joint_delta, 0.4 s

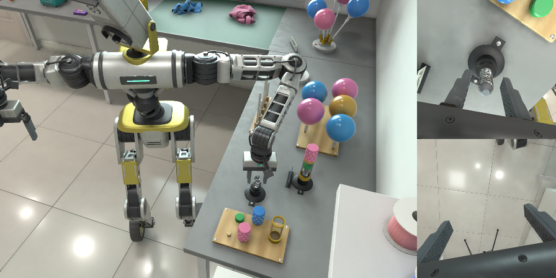R joints 71 90 -41 125 -72 114 -141, 283 -370 318, 0 0 -100, 0 100 0, 110. L joints 98 94 -120 124 -103 73 27, 290 395 85, 0 0 -100, -7 -100 0, 45. Torso joints 421. Base. Camera 1044 206 1030, -72 2 -70, 3 100 -1

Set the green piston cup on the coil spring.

R500501500500500499500500 L513512525512517534510500 B500500500
